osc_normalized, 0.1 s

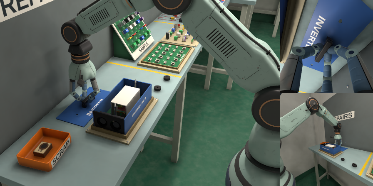R 560 -22 30, -1 0 -100, 100 0 -1, 9, tips 0 -16 147, 6 8 143, -7 8 144. Base. Camera 48 700 613, 33 -77 -54, -92 -39 0

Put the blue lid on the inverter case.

[0.000, 0.000, 0.013, 0.000, 0.000, 0.000, 1.00, 0.000, 0.000, 0.000, -0.008, 0.002, -0.003, 0.009, 0.002, -0.006, 0.000, 0.000, 0.000]
